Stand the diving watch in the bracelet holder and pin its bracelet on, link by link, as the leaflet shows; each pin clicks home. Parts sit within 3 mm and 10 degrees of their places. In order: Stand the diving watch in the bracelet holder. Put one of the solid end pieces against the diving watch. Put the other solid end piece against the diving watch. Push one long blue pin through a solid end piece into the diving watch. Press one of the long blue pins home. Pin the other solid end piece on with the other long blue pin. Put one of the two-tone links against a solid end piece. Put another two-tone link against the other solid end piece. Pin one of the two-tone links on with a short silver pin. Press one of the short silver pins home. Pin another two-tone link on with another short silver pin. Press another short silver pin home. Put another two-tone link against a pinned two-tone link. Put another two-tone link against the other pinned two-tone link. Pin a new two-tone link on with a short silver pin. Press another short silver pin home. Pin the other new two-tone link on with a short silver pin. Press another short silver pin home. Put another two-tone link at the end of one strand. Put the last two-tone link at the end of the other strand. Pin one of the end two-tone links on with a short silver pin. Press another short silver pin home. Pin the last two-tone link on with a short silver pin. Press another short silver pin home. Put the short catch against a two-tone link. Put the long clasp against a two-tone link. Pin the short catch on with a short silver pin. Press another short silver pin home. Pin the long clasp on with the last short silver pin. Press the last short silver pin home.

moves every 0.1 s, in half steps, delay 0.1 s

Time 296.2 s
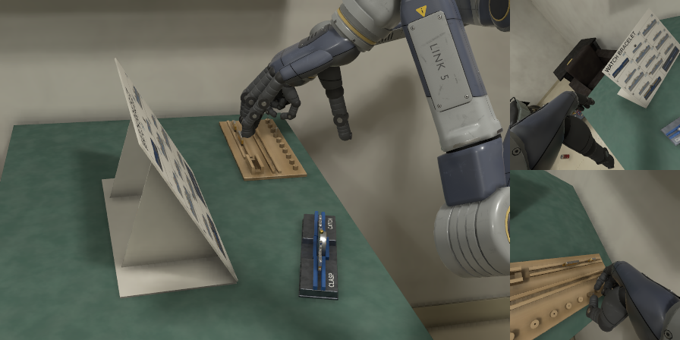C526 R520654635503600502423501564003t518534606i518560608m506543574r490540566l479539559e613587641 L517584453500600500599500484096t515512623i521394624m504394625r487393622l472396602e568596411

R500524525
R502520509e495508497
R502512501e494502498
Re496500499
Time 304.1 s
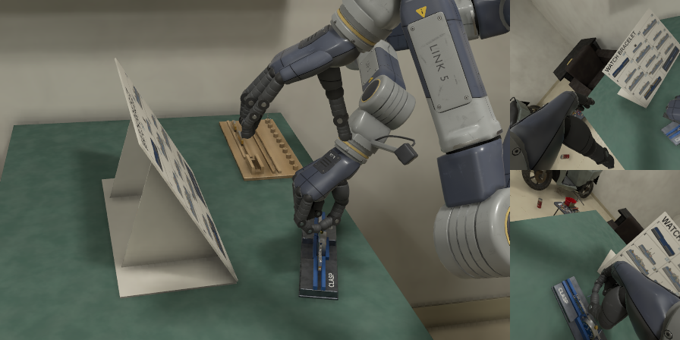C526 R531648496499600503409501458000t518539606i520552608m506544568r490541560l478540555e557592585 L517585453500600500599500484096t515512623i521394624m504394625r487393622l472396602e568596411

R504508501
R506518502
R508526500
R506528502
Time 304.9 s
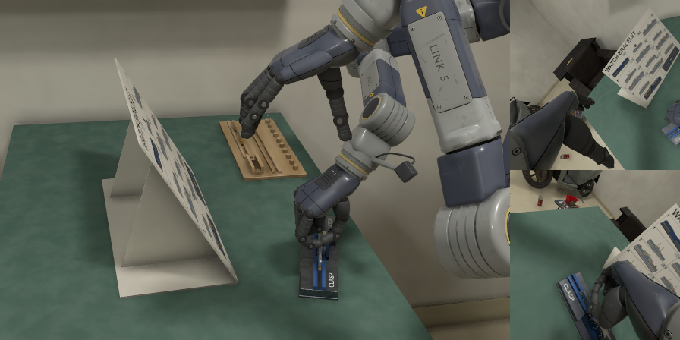C526 R532655496499600503409500458000t518539606i520552608m506544568r490541560l478540555e558595584 L517584453500600500599500484096t515512623i521394624m504394625r487393622l472396602e567596411

hold
hold
R503498503
R501490502
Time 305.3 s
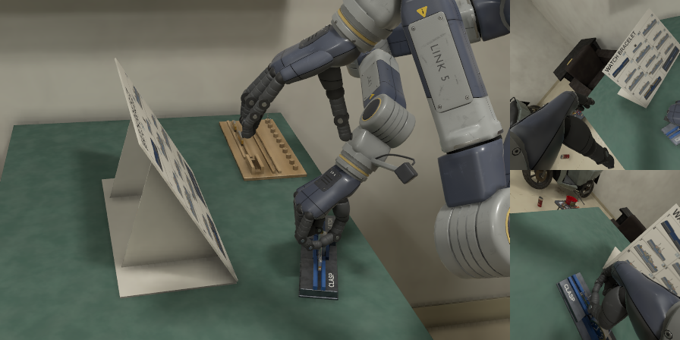C526 R532655496499600503409500458000t518539606i520552608m506544568r490541560l478540555e558595584 L517585453500600500599500484096t515512623i521394624m504394625r487393622l472396602e568596411

R499476502t501503499i500495498
R499466502
R499468502
R498472501
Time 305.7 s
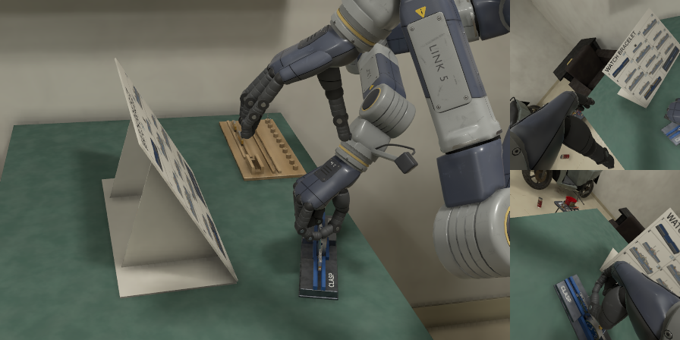C526 R532650496499600503409500458000t517539606i519551608m506544568r490541560l478540555e557593585 L517584453500600500599500484096t515512623i521394624m504394625r487393622l472396602e567596411

R499482502
hold
hold
hold
R504510501497500503500
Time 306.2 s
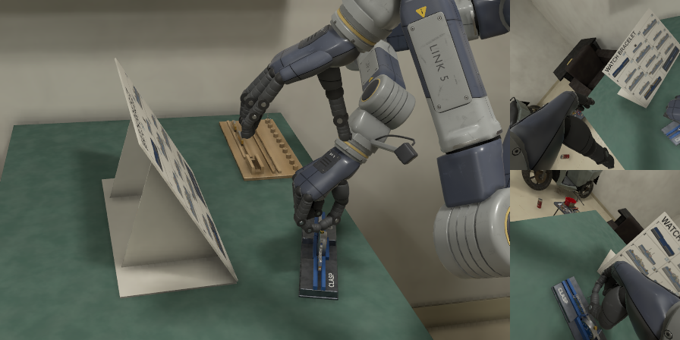C526 R531648496499600503409501458000t517539606i519551608m506544568r490541560l478540555e557592585 L517585453500600500599500484096t515512623i521394624m504394625r487393622l472396602e567596411

R506518502493500504500e506510508
R508524502491500504500
R505526503490500506500
R506526502
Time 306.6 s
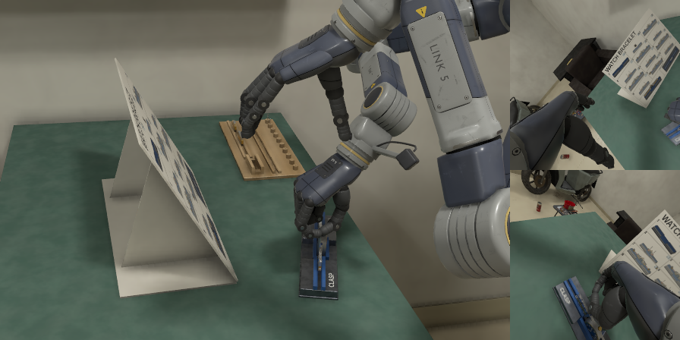C526 R532652495496600498409496458000t517539606i519551608m506544568r490541560l478540555e559596587 L517584453500600500599500484096t515512623i521394624m504394625r487393622l472396602e568596411

R502518501
R502512501
R501510502
hold
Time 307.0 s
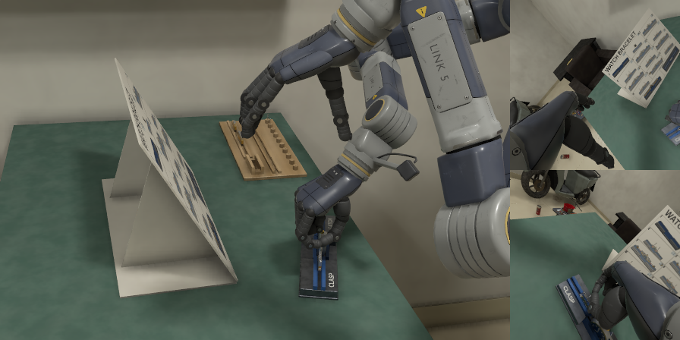C526 R532656495495600497409494458000t517539606i519551608m506544568r490541560l478540555e560598587 L517584453500600500599500484096t515512623i521394624m504394625r487393622l472396602e568596411

hold
hold
hold
R504506501
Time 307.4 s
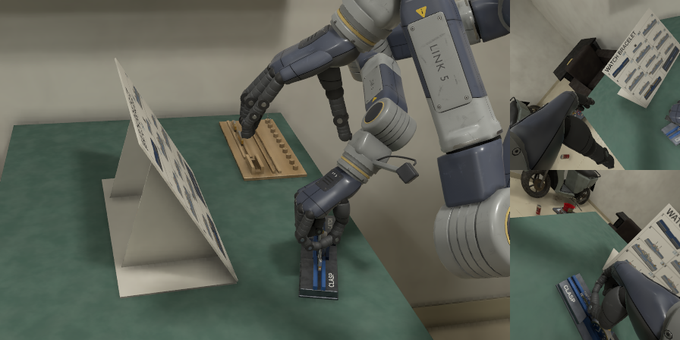C526 R532656496495600497409494458000t517539606i519551608m506544568r490541560l478540555e560598588 L517585453500600500599500484096t515512623i521394624m504394625r487393622l472396602e568596411

R504516501
R503520503
R503522503
R501518502
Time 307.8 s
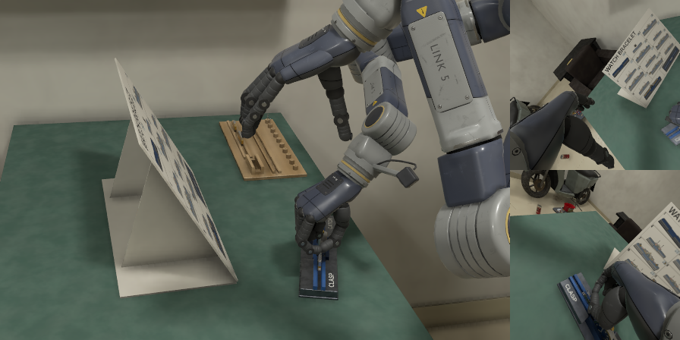C526 R532659496495600497409494458000t518539606i519551608m506544568r490541560l478540555e561600588 L517584453500600500599500484096t515512623i521394624m504394625r487393622l472396602e568596411

R503520503e501502498
R503514503
R501502502t501503499i500497498
R501498502t500501500i500499500
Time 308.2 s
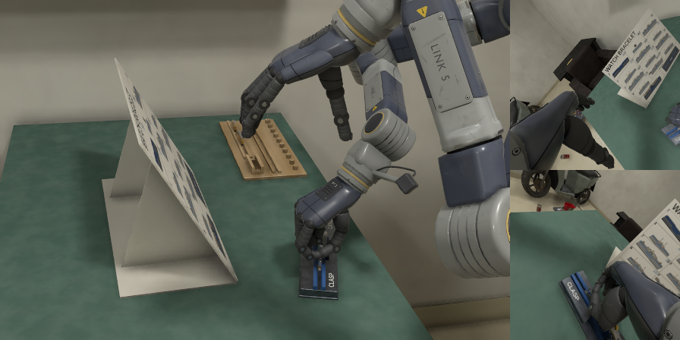C526 R532661496495600497410494458000t518539606i519551608m506544568r490541560l478540555e561600587 L517585453500600500599500484096t515512623i521394624m504394625r487393622l472396602e568596411

Rt500499500i500501500
Rt500497500i500502500
Rt500496500i499504500
Rt500495500i499505500
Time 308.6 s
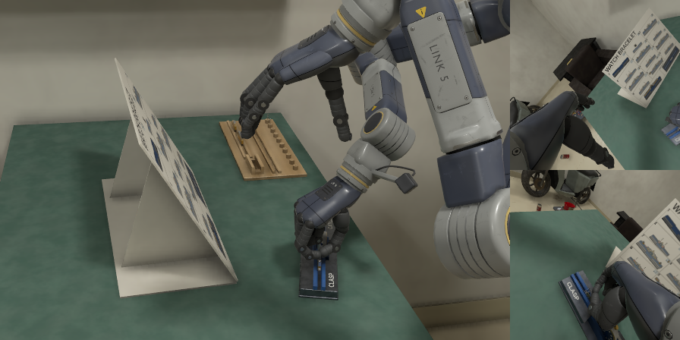C526 R532661496495600497409494458000t518538606i519552608m506544568r490541560l478540555e561600587 L517585453500600500599500484096t515512623i521394624m504394625r487393622l472396602e568596411

Rt500497500i499507500m500500502r500500502l500500502
Rt500499500
Rm500500502
R502492501m500500502r500500502l500500502
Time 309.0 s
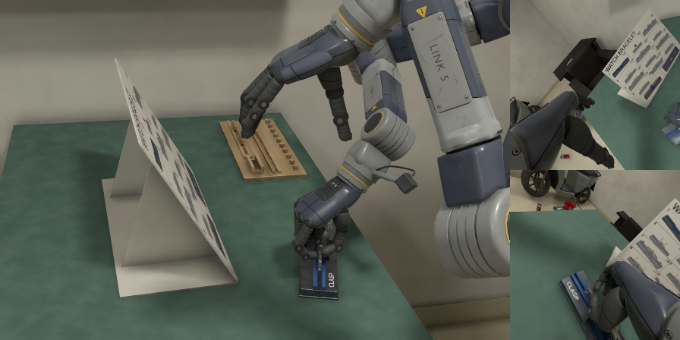C526 R532661496495600497409494458002t517534606i518559608m507544569r490541562l478540556e561600587 L517584453500600500599500484096t515512623i521394624m504394625r487393622l472396602e568596411

R500486500m500500502r500500502
R495486497t500500501m500500502r500500502
R489492493m500500502r500500502
R489500493m500500502l501499501
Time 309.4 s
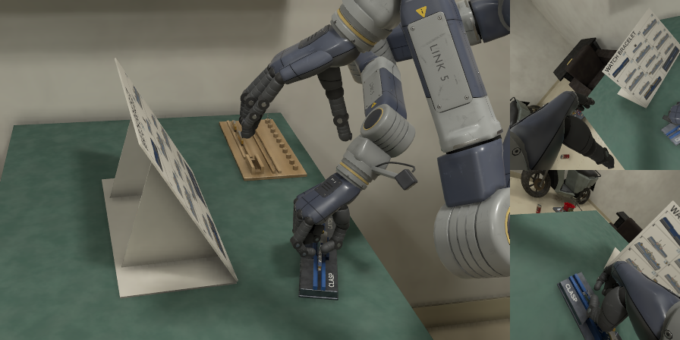C526 R531659495495600497409494458003t517534606i518560608m507544572r490541564l478540558e560599586 L517584453500600500599500484096t515512623i521394624m504394625r487393622l472396602e568596411

R493508496
R498512499m500500502r500499501
R501514502
R503514503
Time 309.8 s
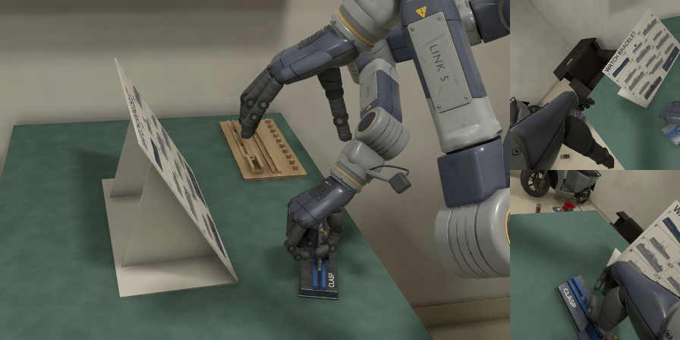C526 R529660494495600497409494458002t517534606i518560608m507544573r490541566l479539559e560600586 L517585453500600500599500484096t515512623i521394624m504394625r487393622l472396602e568596411

R503516503t500498501
R501508502
R501500502
R502494501t500496503
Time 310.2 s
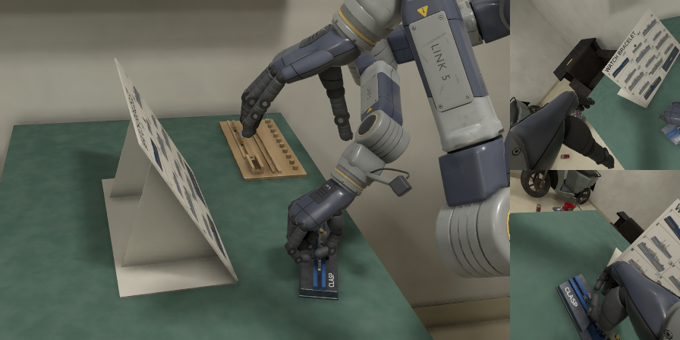C526 R529661494495600497409494458001t517536604i518560608m507544574r490540566l479539559e561600586 L517584453500600500599500484096t515512623i521394624m504394625r487393622l472396602e568596411

R502490501t500496503e496490501
R503490503
Rt500500501
Rt500502499
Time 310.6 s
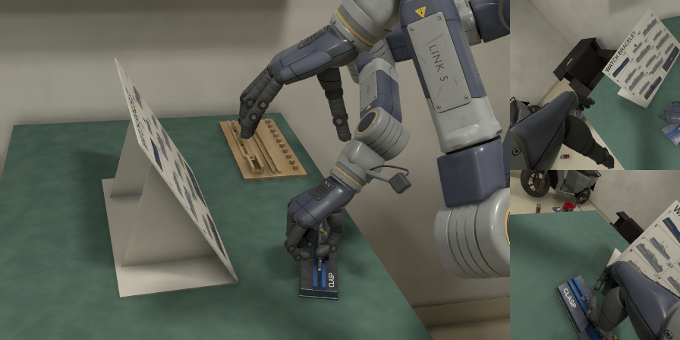C526 R529660494495600497409494458005t517532607i518560608m507544574r490540566l479539559e560599586 L517584453500600500599500484096t515512623i521394624m504394625r487393622l472396602e568596411

hold
R502498501
R502490501
R502478501
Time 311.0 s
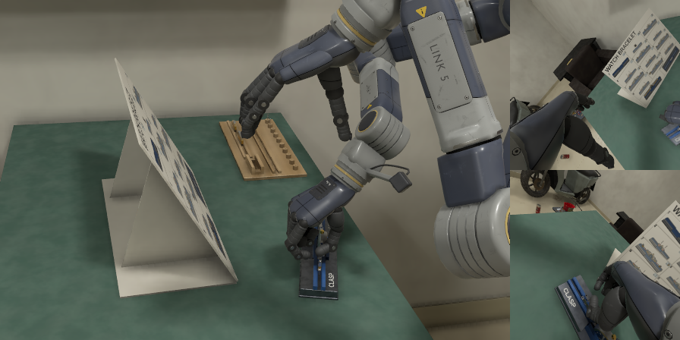C526 R529659494495600497409494458003t517534606i518560608m507544574r490540566l479539559e560599586 L517585453500600500599500484096t515512623i521394624m504394625r487393622l472396602e568596411

R502462501
R501454502
R501460502e491478504
R504472501e492482500
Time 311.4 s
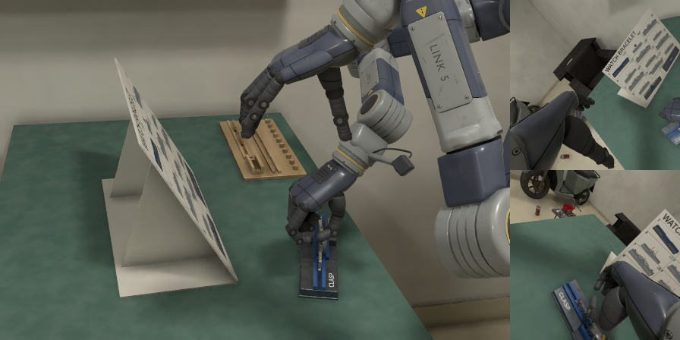C526 R529651494495600497409494458003t517534606i518560608m507544574r490540566l479539559e559596586 L517585453500600500599500484096t515512623i521394624m504394625r487393622l472396602e568596411

hold
R502494501
hold
hold
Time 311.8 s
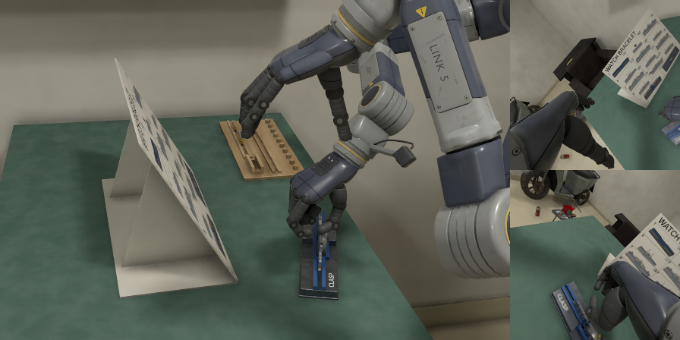C526 R529649494495600497409494458003t517534606i518560608m507544574r490540566l479539559e558594586 L517584453500600500599500484096t515512623i521394624m504394625r487393622l472396602e567596411

hold
Rt501497504i499505506
Rt500485514i497518515
Rt499468518i496535517
Rt499464513i498536510
Rt498470503i500527500
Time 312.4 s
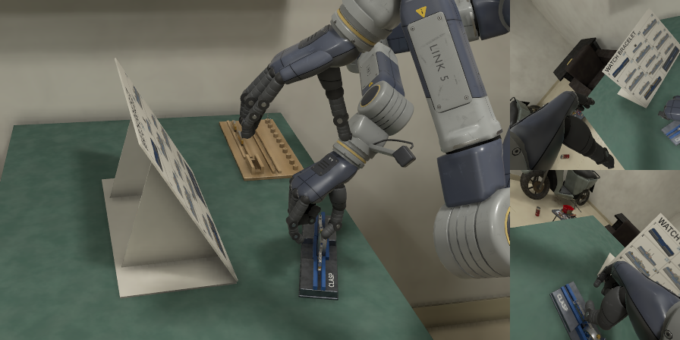C526 R529649494495600497409494458038t517512623i514587626m507544575r490540566l479539559e558594586 L517584453500600500599500484096t515512623i521394624m504394625r487393622l472396602e567596411

hold
Rt499492498
Rt499496499
hold
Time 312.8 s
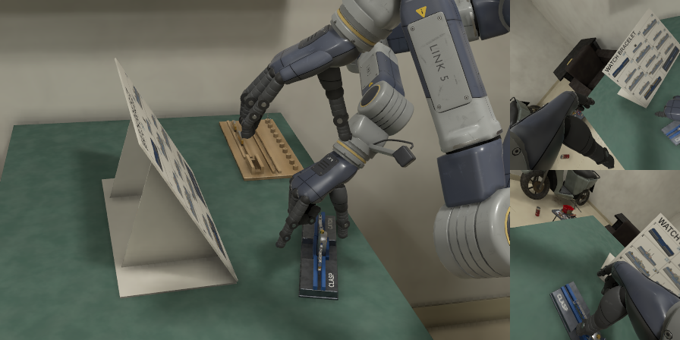C526 R529649494495600497409494458071t515489623i515606624m507544575r490540566l479539559e558594586 L517584453500600500599500484096t515512623i521394624m504394625r487393622l472396602e568596411

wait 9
R501500513t500513502i500487502
R497500526t500517502i500482502
R492500547502502501500t500516501i500484501
R486498569t500511500i500489500e515488554
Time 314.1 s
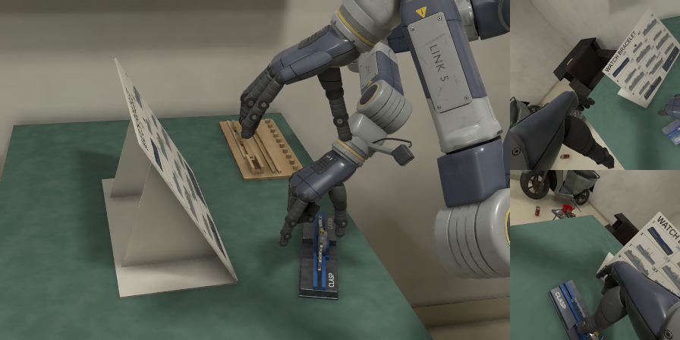C526 R529649496495600497409494458056t515497625i515594626m507544575r490540566l479539559e559594589 L517585453500600500599500484096t515512623i521394624m504394625r487393622l472396602e567596411

R481498588504504501500t500511500i500489500e522484572
R480498600504504501500t500514500i500488500e532486581
R479500604504504499500t500512500i500488500e539486581
R476500605504504499500t500510500i500488500e543484578
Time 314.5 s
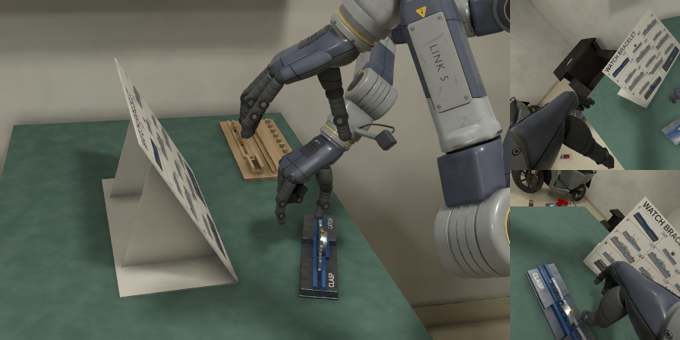C526 R524649517494600500408495460030t515515625i515577626m507544575r490540566l479539559e566591608 L517585453500600500599500484096t515512623i521394624m504394625r487393622l472396602e568596411

R478500606504504501500t500509500i500488500e545478572
R478500606504506501500t500509500i500494500e548476569
R478500606504506499500t500509500i500494500e548474560
R476498605504504499500t501503499i501494499m500500499e548472554
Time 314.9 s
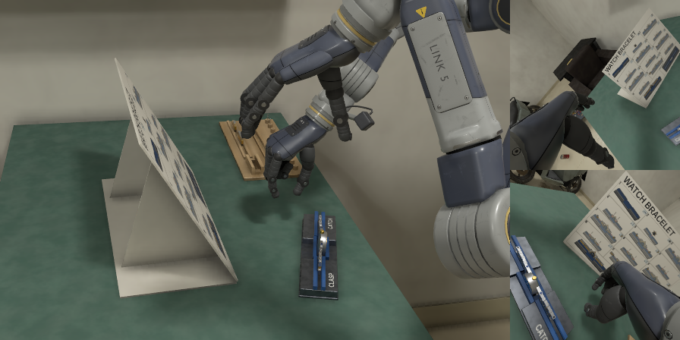C526 R518649540494600503407496464013t515526625i515566626m507544575r490540566l479539559e577586623 L517584453500600500599500484096t515512623i521394624m504394625r487393622l472396602e568596411

R476498605504504501500t500502500i500497500m499500500e547472548
R476500605504504501500t500503499i500496499e548472544
R476500605504504499500t500508498i501493498m500500498r500501498l500500499e542468536
R478500606504506499500t500501500i500499500m500499500r500501500l501500500e536468528
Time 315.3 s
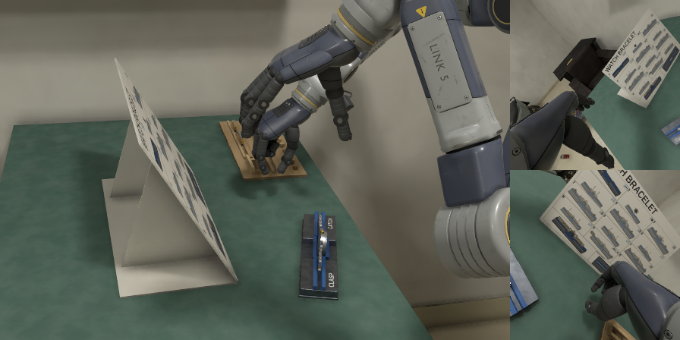C526 R514649560494600505406496466008t515529624i515562625m506544574r490540566l479539559e585581631 L517584453500600500599500484096t515512623i521394624m504394625r487393622l472396602e568596411

R479498604504506501500t500499501i500503501r500500501e536470526
R477498603504504501500i499505501m500500501l500500501
R476500605504504499500
R476500605504504501500
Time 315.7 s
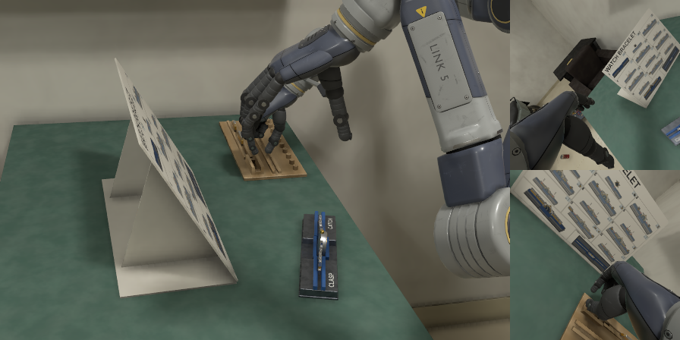C526 R507649586495599509405498470006t515531625i516561625m506543574r490540566l479539560e594574637 L517584453500600500599500484096t515512623i521394624m504394625r487393622l472396602e568596411

R477498603504504501500e514482508
R479498604504504499500
R478498606504506499500
R477500603504506501500
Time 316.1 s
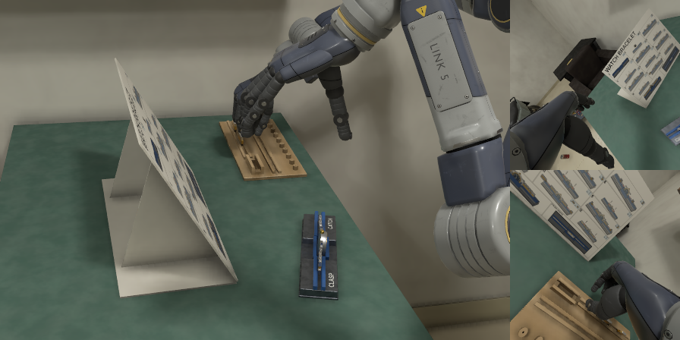C526 R503649607496599512404499472007t515531625i515562625m506544574r490540567l478539560e597571639 L517584453500600500599500484096t515512623i521394624m504394625r487393622l472396602e568596411

R477500603504504501500e504524499
R479500604504504501500e493522496
R478500600504504501500
R480504590504504499500
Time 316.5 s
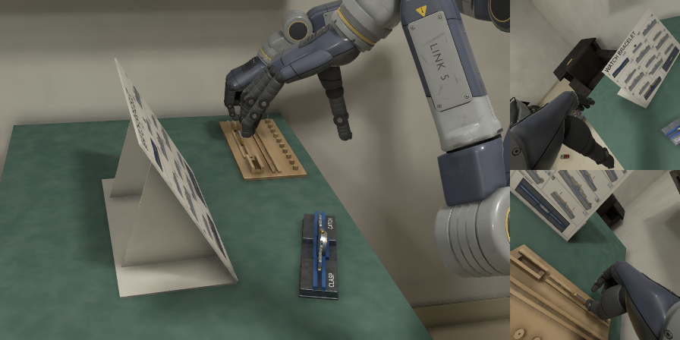C526 R497650630496599514403499476007t515531625i515562625m506544574r490540567l478539560e598576639 L517584453500600500599500484096t515512623i521394624m504394625r487393622l472396602e568596411

R485510571504502499500
R489516549504502501500
R495518526
R500518508
